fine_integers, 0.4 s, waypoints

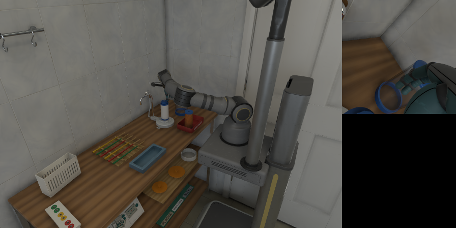R 556 -173 166, 0 0 -100, 23 -97 0, 50, tips 11 14 104, 18 76 105, 4 77 106. Base. Camera -167 954 783, 47 -74 -48, -85 -52 -2
55567,-17252,16620,-31182,-3621,-29,4974,1136,1425,10421,1802,7632,10536,374,7686,10556,0,0,0

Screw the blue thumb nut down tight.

56253,-12934,16537,-30926,-5477,-6,5400,1072,757,10431,1802,7232,10536,375,7426,10558,1,19,7
